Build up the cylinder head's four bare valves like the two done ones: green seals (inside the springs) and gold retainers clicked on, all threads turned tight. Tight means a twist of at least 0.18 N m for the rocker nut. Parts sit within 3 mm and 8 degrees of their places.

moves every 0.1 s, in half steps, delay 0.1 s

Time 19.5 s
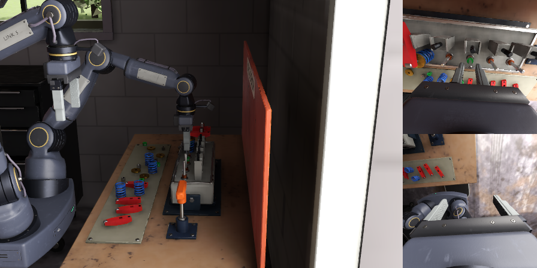C518 R420574529500600500496500400110e349546542 L487640655500600500496500400027e412564669

L472442557
L461474583
L454494596
L454502596
L454508598
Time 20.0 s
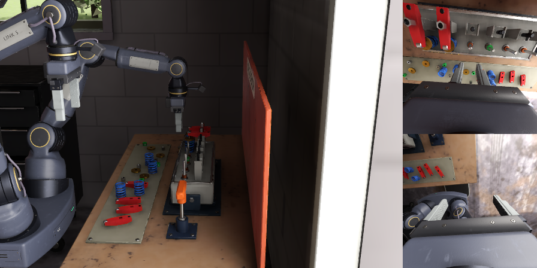C518 R420574529500600500496500400110e349546542 L479630673501600500495500400030e402559675

L454512598
L454514596
L456516595
L456518593
L454520594
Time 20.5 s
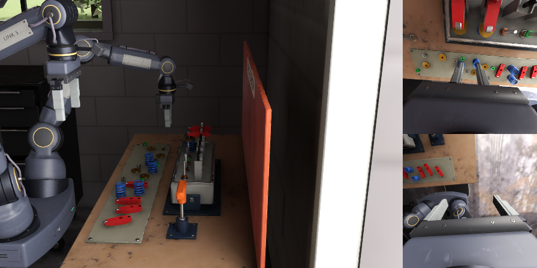C518 R420574529500600500496500400110e349546541 L467634699500600500495500400030e393557682

L456522593
L456524593
L458526591
L456530593
L457530589
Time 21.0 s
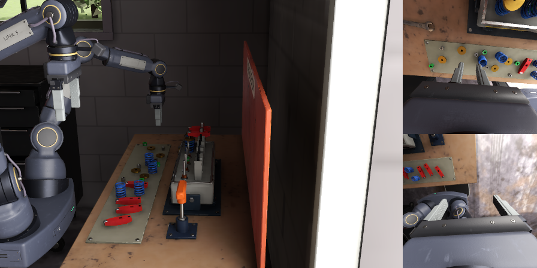C518 R420574529500600500496500400110e349546541 L456641724500600500495500400030e390559688

L456532591
L455534589
L457538587
L459542587
L459548583
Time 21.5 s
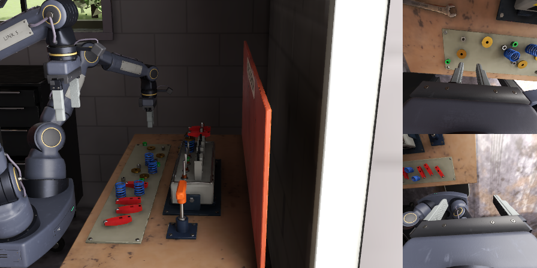C518 R420574529500600500496500400110e349546541 L445651748500600500495500400030e392564695

L462554579
L465558570
L472558555
L480552536
L490538517
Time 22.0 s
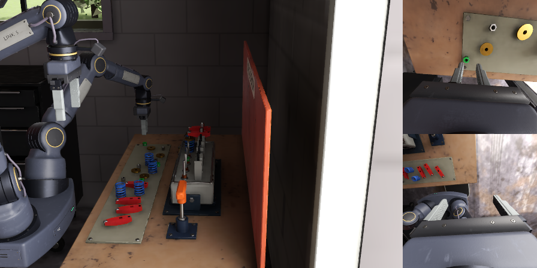C518 R420574530500600500496500400110e349546541 L436666767500600500495500400030e395575707

L495524507
L498512500
L498506498
hold
L498498498
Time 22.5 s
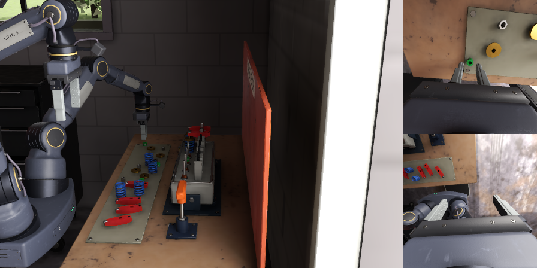C518 R420574530500600500496500400110e349546541 L435671769500600500495500400030e396579709

L498498498
hold
L498500498
L498508498
L498518498
L498524498
L498524496
L498518496
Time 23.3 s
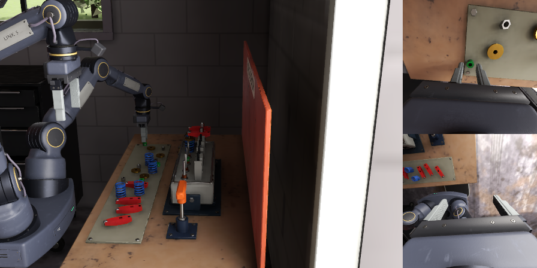C518 R420574530500600500496500400110e349546541 L436675769500600500496500400030e397580710

L498510498
hold
hold
L498496498500500500470
hold
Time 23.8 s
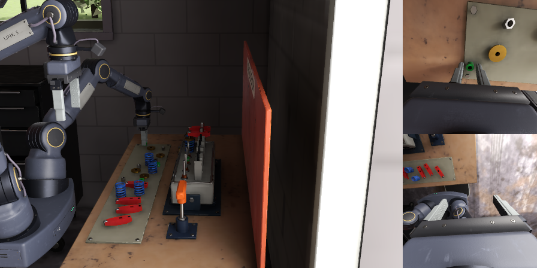C518 R420574530500600500496500400110e349546541 L435678769500600500496500400030e398582711

L498498498
hold
hold
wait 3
L498486498
L498470498
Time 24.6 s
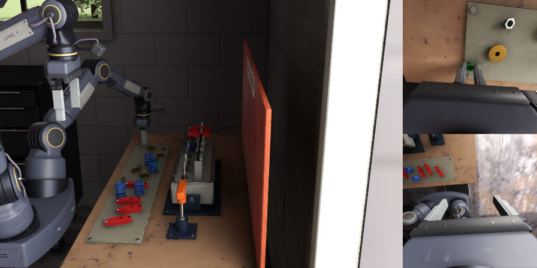C518 R420574530500600500496500400110e349546541 L435678769500600500496500400018e398582711

L500448496
L503432490
L513420472500498500500
L523418453500496500500
L529424434500494500500
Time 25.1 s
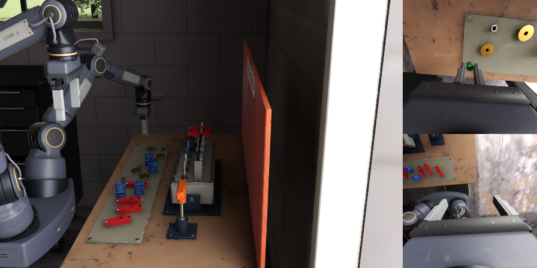C518 R420574530500600500496500400110e349546541 L438662765500600500497500400018e395575707

L534434426500494500500
L540444419498494500500
L543450415498494500500
L543456413500494500500
L543458411500494500500
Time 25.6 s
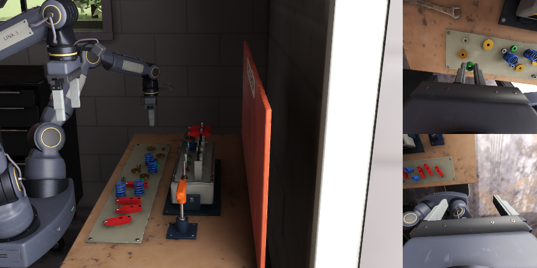C518 R420574530500600500496500400110e349546541 L448647745500600500502500400018e393565696

L543464411500494500500
L545468413500494500500
L545470411498492500500
L544472409498492500500
L544476409500494500500
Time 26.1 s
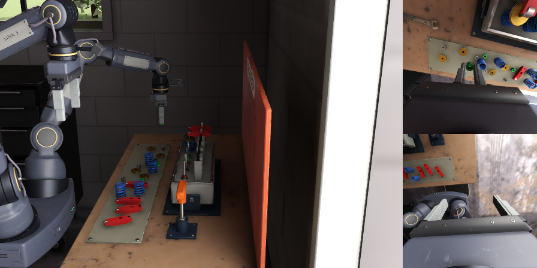C518 R420574529500600500496500400110e349546541 L461638721500600500509500400018e393560688

L546478408500494498500
L548480406500494498500
L546482406500494500500
L546486406500494500500
L548490406500494500500
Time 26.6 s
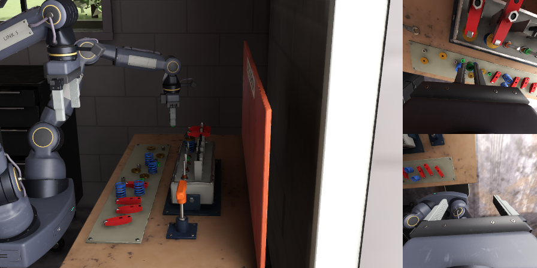C518 R420574529500600500496500400110e349546541 L474633697500600501514501401018e398559681

L548494406498494500500
L545498411498494498500
L538504423500494498500
L528508443500494500500
L516514462500494500500
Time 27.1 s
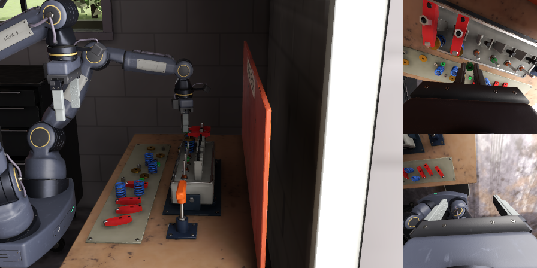C518 R420574529500600500496500400110e349546542 L486633675500600500520500402018e407562674

L508516479500494500500
L501516492
L500516498
L498514500
L498510502500502498500
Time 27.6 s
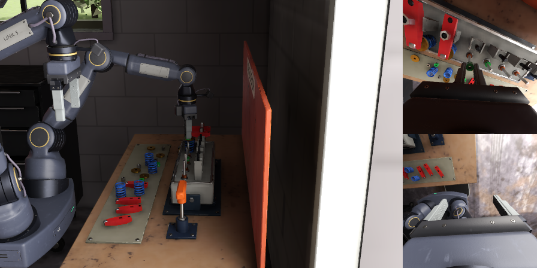C518 R420574529500600500496500400110e349546542 L488638671500600500523500403018e411563671

L498506502500516498500
L498504500500530500500
L496506498500536500500
L498506500500536500500
L498502500500524500500
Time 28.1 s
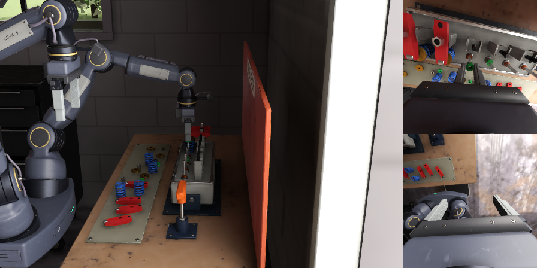C518 R420574529500600500496500400110e349546542 L488640671501600500502500400018e411564672

hold
hold
L496510500
L496522500
L498526500
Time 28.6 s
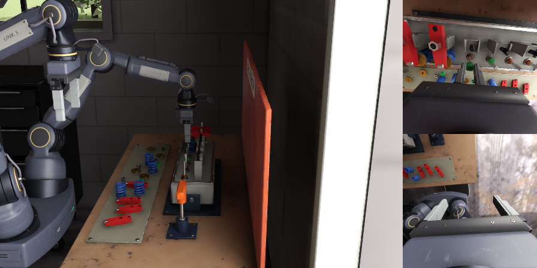C518 R420574529500600500496500400110e349546542 L488642671500600500495500400018e411564673

L498526498
L498526498
L498524500
L498524500
L498528500
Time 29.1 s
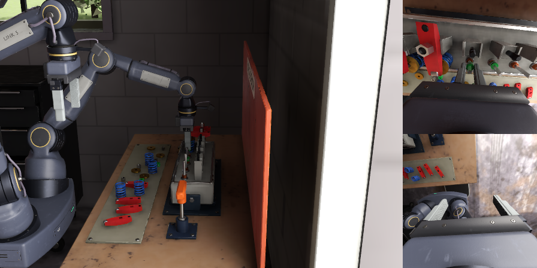C518 R420574529500600500496500400110e349546542 L488649671500600500495500400018e413566673

L498540500
L498546500e515516508
L496542498
L496538498
hold
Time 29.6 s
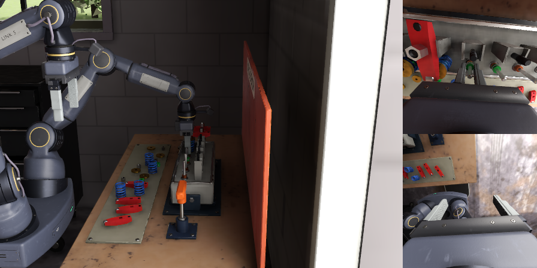C518 R419574529500600500496500400110e349546541 L488652671502600500495500400018e414567674

hold
hold
L496524498
L496512498
L496504498
L496498498500500504510
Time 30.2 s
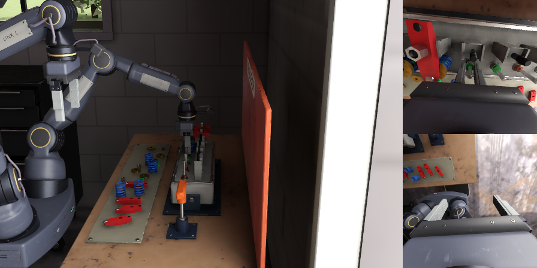C518 R419574529500600500496500400110e349547541 L488652671501600500495500400018e414567674

L496496498500500502509
hold
hold
L498496500
L498486500
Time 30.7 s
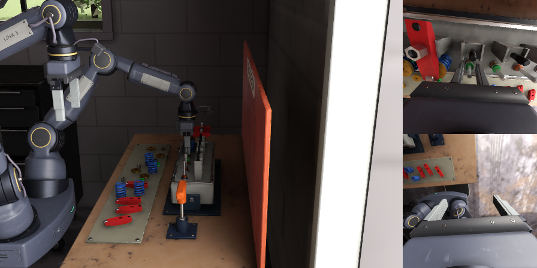C518 R420574529500600500496500400110e349547541 L488652671500600500495500400027e414567674

L498472500
L498450498
L498432498500500500503
L490416499
L478414498500498500500
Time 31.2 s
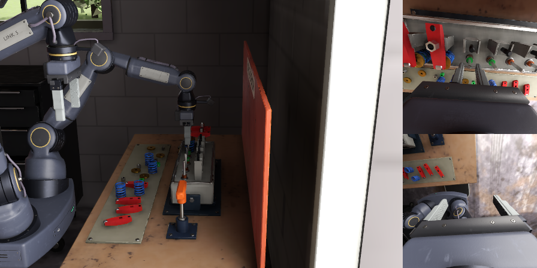C518 R420574529500600500496500400110e349547541 L488641671500600500495500400027e411565674

L447446492500488500500
L416492487500476500500
L404524486500468500500
L408540486500468500500
L414554487500468500500
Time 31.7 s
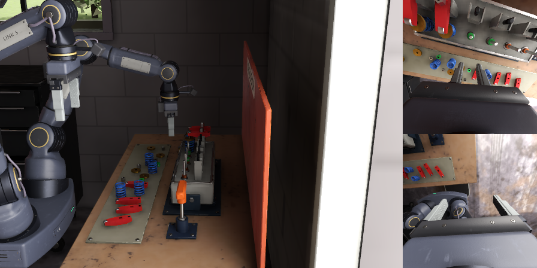C518 R419574529500600500496500400110e349547541 L470635668501600500513500401030e396556675

L418562487498468500500
L426568488498468500500
L430576489500468502500
L439582491500468502500
L449584493500468500500
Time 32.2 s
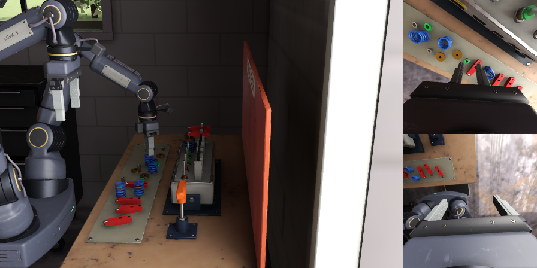C518 R420574529500600500496500400110e349547541 L450653665500600500542500409030e385553676

L465574496500468500500
L477562496500468500500
L490542499500468500500
L494526501500470500500
L496514498500478498500
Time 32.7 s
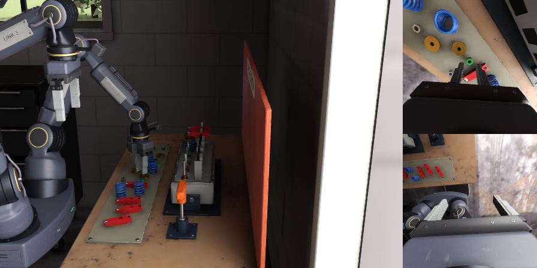C518 R420574529500600500496500400110e349547541 L444670664500600500567500426030e391554675

L498508498500486498500
L498502500500494500500
hold
L498498500500500500500
hold
L498500500
L498510500
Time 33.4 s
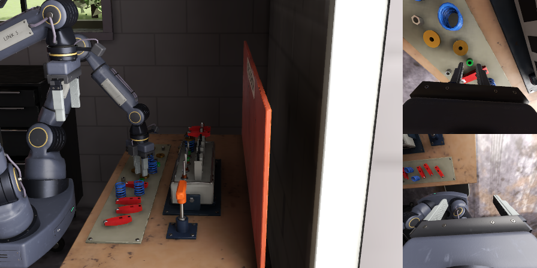C518 R420574529500600500496500400110e349547541 L444672664500600500573500432030e393554674

L498520500
L498526500
L498524500
L498518500
L498510500
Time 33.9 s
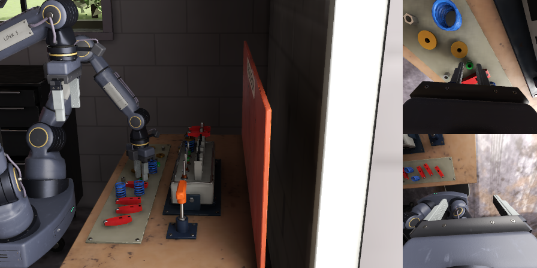C518 R420574529500600500496500400110e349547541 L444677664500600500573500432030e397556673

L498504500
hold
hold
L498498500500500500470
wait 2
L498500498
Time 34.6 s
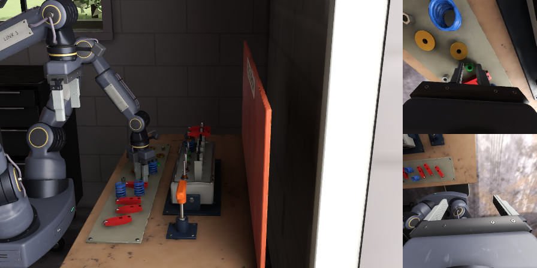C518 R420574529500600500496500400110e349547541 L444678664500600500573500432030e398557673

hold
hold
L498500500
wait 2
L498488500
L498472500
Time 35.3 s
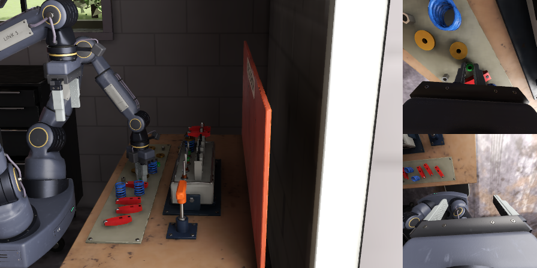C518 R420574529500600500496500400110e349547541 L444678664500600500573500432018e398557673

L500450500
L502432498
L513416491500504500500
L524406483500510500500
L539406474500514500500
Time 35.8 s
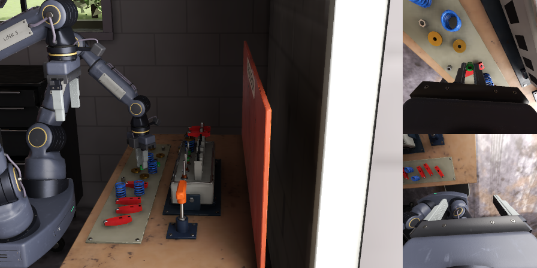C518 R419574529500600500496500400110e349547541 L446661663500600500572500430018e388553674

L553410466500514500500
L562422459500512500500
L568432456500512500500
L575440452500512500500
L581450449500512500500
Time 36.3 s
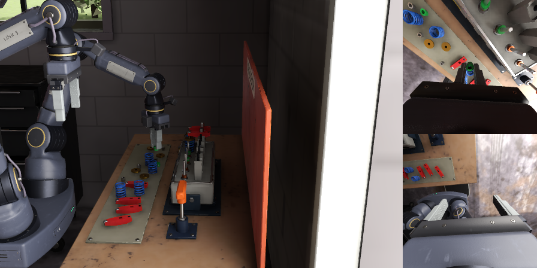C518 R420574529500600500496500400110e349547541 L462640653500600500563500422018e389553671

L585462447500514500500
L585472449500514500500
L570488456500512498500
L553504466500512498500
L532514480500512498500
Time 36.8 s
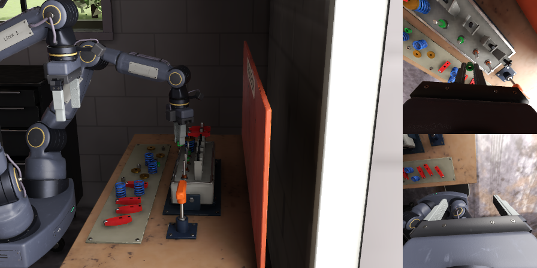C518 R420574529500600500496500400110e349547541 L483633640500600500554500416018e407559662

L515518492500510498500
L504518498500506498500
L498516500
L498514500
L498510500500504500500
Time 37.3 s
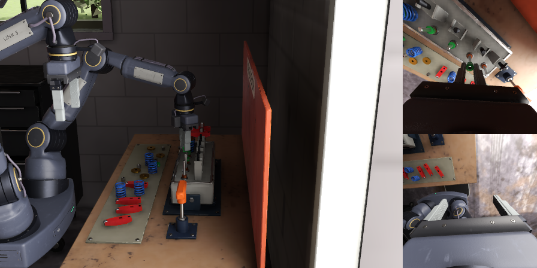C518 R420574529500600500496500400110e349547542 L486637638500600500548500412018e412562660

L498508500500516500500
L498506502500530500500
L498506502500538500500
L498506500500536500500
L498504500500522500500
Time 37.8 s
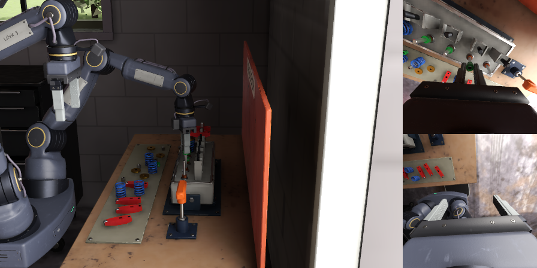C518 R420574529500600500496500400110e349547541 L486640638500600500527500404018e413563661

L498500500
hold
hold
L496508500
L496520500
L498526500
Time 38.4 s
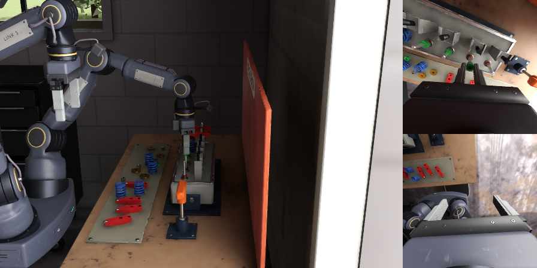C518 R420574529500600500496500400110e349547541 L486641638500600500521500402018e414563661

L498526500
L498526500
L496526500
L498524500
L498528500
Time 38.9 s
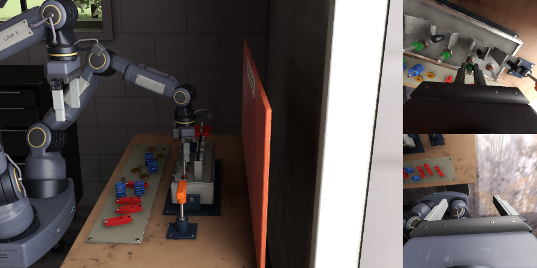C518 R420574529500600500496500400110e349547541 L486648638500600500521500402018e415565661

L498540500
L498548500
L498542500
L498540500
L496538500
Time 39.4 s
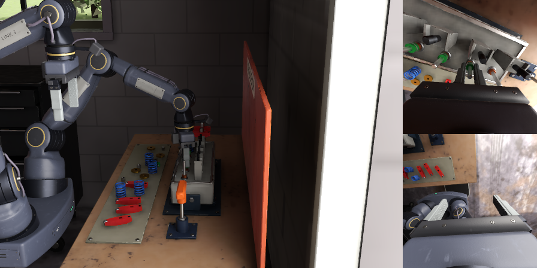C518 R419574529500600500496500400110e349546541 L486652638502600500521500402018e417566661

hold
hold
L498524500
L498512500
L498504500
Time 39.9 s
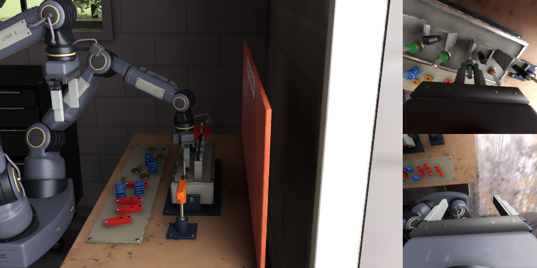C518 R419574529500600500496500400110e349547541 L486652638501600501521500402018e417566661

L498498500498500502510
L498496500500500502509
L498496498500500500500
hold
L496496500
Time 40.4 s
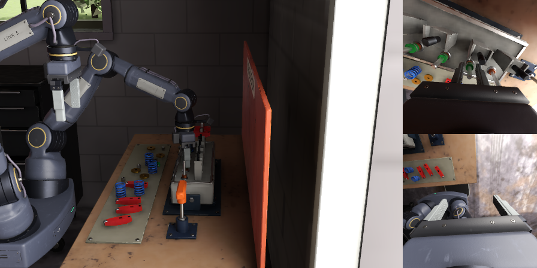C518 R420574529500600500496500400110e349547541 L487652638500600500521500402028e417566661

L496486502
L498472502
L498450500
L496434500500500500520
L493418509
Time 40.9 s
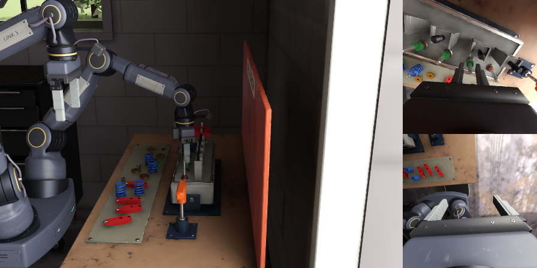C518 R420574529500600500496500400110e349547541 L486646638500600500521500402027e415564661

L484412524
L467434552500504500500
L454464577500506500500
L446488594500508502500
L446502594500508502500
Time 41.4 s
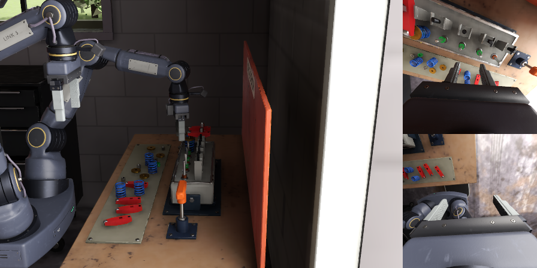C518 R420574529500600500496500400110e349547541 L480629648501600500519500402047e405558667

L446512594500506500500
L446516592500506500500
L446520592500508500500
L447524588500508500500
L447532590502506500500
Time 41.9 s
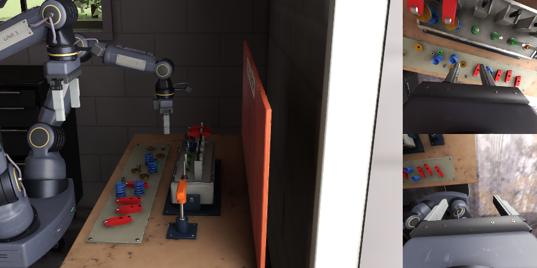C518 R420574529500600500496500400110e349547541 L467632673500600500512500401047e390554677

L449538586502506500500
L451544584500506500500
L452548580500508500500
L454560575500508500500
L459566567500506500500
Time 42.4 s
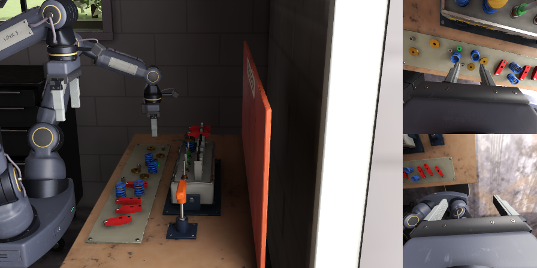C518 R420574529500600500496500400110e349547541 L454643696500600500506500400047e383554682

L471564547502506500500
L481556530502508500500
L489540513500508500500
L494526505500506500500
L498514498500506500500
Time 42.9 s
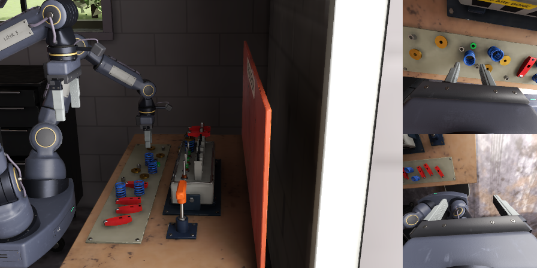C518 R420574529500600500496500400110e349547541 L447659708500600500499500400047e386556685

L498506498500506500500
L498502500
hold
hold
hold
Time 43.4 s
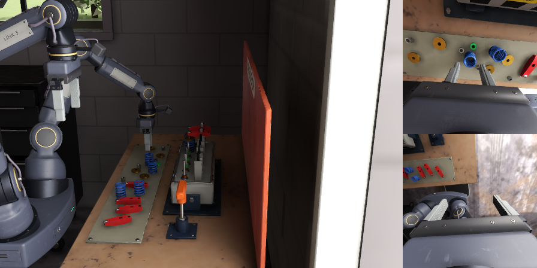C518 R420574529500600500496500400110e349547541 L447661708500600500495500400047e387557685

L498516498
L498536498
L498546498
L498540500
L498530498
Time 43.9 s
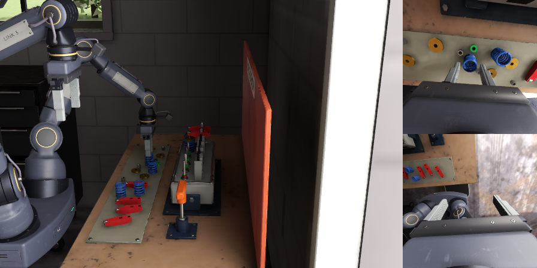C518 R420574529500600500496500400110e349547541 L447669708500600500496500400047e390559686

L498518498
L498508498
hold
L498498500
L498498500502500500460
L498498500502500500460
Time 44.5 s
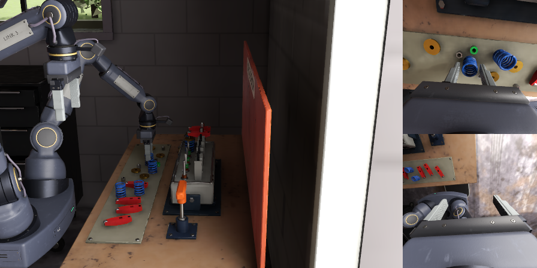C518 R420574529500600500496500400110e349547541 L447672708500600500495500400047e393560687

L498498498500502500460
hold
L498500498500500500460
hold
hold
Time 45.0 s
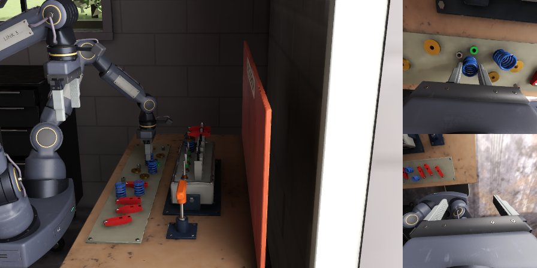C518 R420574529500600500496500400110e349547541 L447672707500600500495500400036e393560687

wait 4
L498486500
L498472500
L500450498
L501432494
L511412487
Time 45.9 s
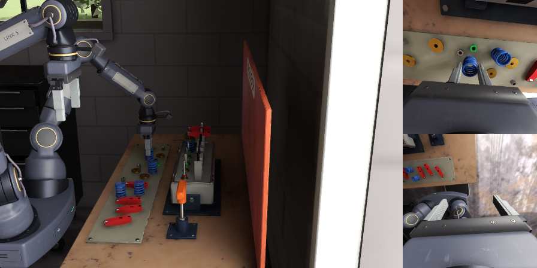C518 R420574529500600500496500400110e349547541 L447665707500600500495500400036e390558686

L522406478
L536406464
L547416455
L557422448
L560434443
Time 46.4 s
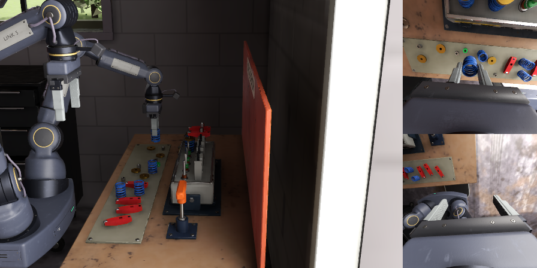C518 R420574529500600500496500400110e349547541 L456642699500600500495500400036e385555682

L568440436
L569450434
L571460434
L571468432
L567478434
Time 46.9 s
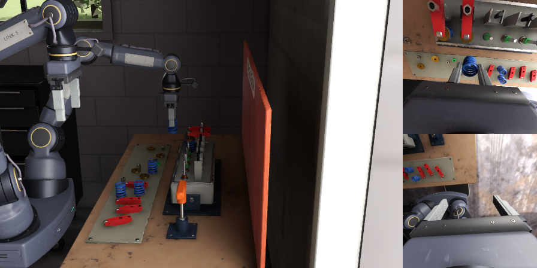C518 R420574529500600500496500400110e349547541 L475628683500600500495500400036e396557678

L558492445
L546510459
L529524473
L512528485
L502526496
